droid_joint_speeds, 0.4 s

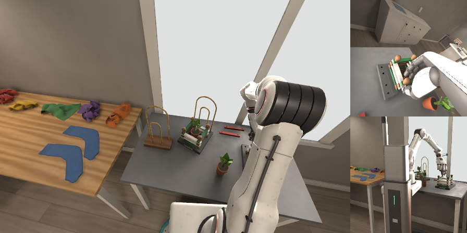R joints 19 30 94 -58 101 110, 497 -271 144, -1 0 -100, -87 -50 1, 30, tips 21 41 177, 33 92 178, 9 92 178, -14 57 93, -30 55 85. Torso joints 502. Base. Camera 23 159 792, 71 3 -70, 4 -100 0

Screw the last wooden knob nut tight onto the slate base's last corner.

[0.00, 0.01, -0.01, 0.00, 0.02, 0.01, 0.87, 0.000, 0.019, 0.000, 0.000, -0.019, 0.000, 0.000, -0.004, -0.001, 0.000, 0.000, 0.000, 0.000, 0.000, 0.000, 0.000, 0.000, 0.000, 0.000]
